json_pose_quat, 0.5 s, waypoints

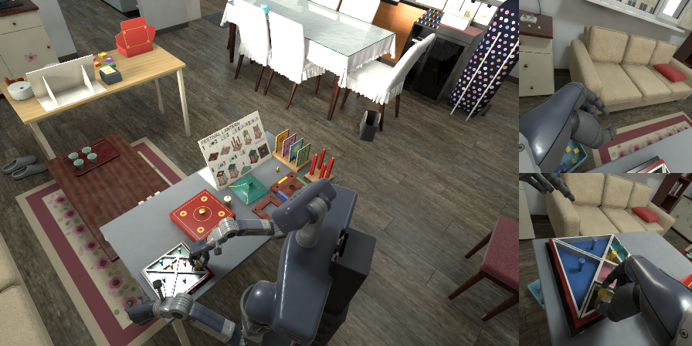R 436 50 53, -6 31 -95, 93 37 6, 13, tips 15 27 124, 15 67 125, 6 45 72, -10 41 63, -21 39 58. L 550 302 111, 72 -33 -61, -41 -91 1, 13, tips 15 -27 124, 15 -67 126, 7 -44 74, -10 -40 66, -21 -39 59. Base. Camera -6 542 1315, 25 -64 -73, -91 -42 5
{"right": {"position": [0.436, 0.050, 0.053], "rotation": [0.114, -0.548, -0.821, -0.113], "gripper": 0.013, "thumb": [0.015, 0.027, 0.124], "index": [0.015, 0.067, 0.125], "middle": [0.006, 0.045, 0.072], "ring": [-0.010, 0.041, 0.063], "little": [-0.021, 0.039, 0.058]}, "left": {"position": [0.550, 0.302, 0.111], "rotation": [0.095, 0.878, -0.188, 0.430], "gripper": 0.013, "thumb": [0.015, -0.027, 0.124], "index": [0.015, -0.067, 0.126], "middle": [0.007, -0.044, 0.074], "ring": [-0.010, -0.040, 0.066], "little": [-0.021, -0.039, 0.059]}, "base": [0.000, 0.000, 0.000]}

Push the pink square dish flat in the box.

{"right": {"position": [0.440, 0.051, 0.070], "rotation": [0.134, -0.558, -0.809, -0.125], "gripper": 0.014, "middle": [0.006, 0.043, 0.074], "ring": [-0.010, 0.040, 0.066], "little": [-0.021, 0.039, 0.060]}, "left": {"rotation": [0.093, 0.878, -0.193, 0.427], "gripper": 0.012, "thumb": [0.015, -0.028, 0.124], "index": [0.015, -0.066, 0.126], "middle": [0.006, -0.043, 0.073], "ring": [-0.010, -0.040, 0.065]}, "base": [0.000, 0.001, 0.000]}
